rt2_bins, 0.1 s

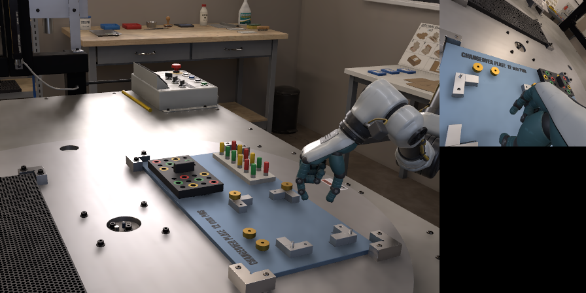R 487 -381 81, 0 0 -100, 41 -91 0, 20, tips 15 22 124, 15 71 125, 6 43 74, -10 40 66, -21 39 59. Base. Camera 1471 -51 533, -82 -47 -33, -51 86 4

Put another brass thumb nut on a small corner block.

0 140 119 126 127 127 152 201 128 128 128 128 128 128 128 128 128 128 128 128 128 128 128 128 128 128
